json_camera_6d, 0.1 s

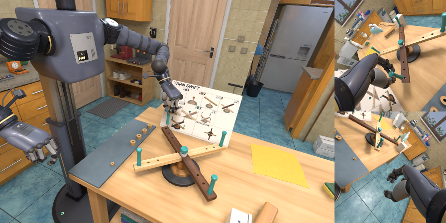R -374 144 545, -8 87 49, 100 9 -1, 29, tips 15 25 124, 23 68 126, 6 69 126, -10 41 66, -22 39 59. L 8 -6 894, -9 87 49, -73 -40 56, 12, tips 15 -32 124, 25 -58 125, 6 -60 125, -10 -42 56, -22 -42 51. Base. Camera 648, 8 -86 -50
{"right": {"position": [-0.374, 0.144, 0.545], "rotation": [0.055, -0.489, 0.870, 0.996, 0.094, -0.010], "gripper": 0.029, "thumb": [0.015, 0.025, 0.124], "index": [0.023, 0.068, 0.126], "middle": [0.006, 0.069, 0.126], "ring": [-0.010, 0.041, 0.066], "little": [-0.022, 0.039, 0.059]}, "left": {"position": [0.008, -0.006, 0.894], "rotation": [-0.683, 0.309, -0.662, -0.725, -0.395, 0.563], "gripper": 0.012, "thumb": [0.015, -0.032, 0.124], "index": [0.025, -0.058, 0.125], "middle": [0.006, -0.060, 0.125], "ring": [-0.010, -0.042, 0.056], "little": [-0.022, -0.042, 0.051]}, "base": [0.000, 0.000, 0.000]}

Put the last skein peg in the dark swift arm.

{"right": {"position": [-0.374, 0.144, 0.545], "rotation": [0.055, -0.489, 0.870, 0.996, 0.094, -0.010], "gripper": 0.029, "thumb": [0.015, 0.024, 0.124], "index": [0.023, 0.068, 0.126], "middle": [0.006, 0.069, 0.126], "ring": [-0.010, 0.041, 0.066], "little": [-0.021, 0.039, 0.059]}, "left": {"position": [0.005, -0.004, 0.894], "rotation": [-0.683, 0.309, -0.662, -0.726, -0.395, 0.564], "gripper": 0.001, "thumb": [0.017, -0.049, 0.118], "index": [0.023, -0.050, 0.123], "middle": [0.006, -0.051, 0.121], "ring": [-0.011, -0.042, 0.056], "little": [-0.021, -0.041, 0.051]}, "base": [0.000, 0.000, 0.000]}
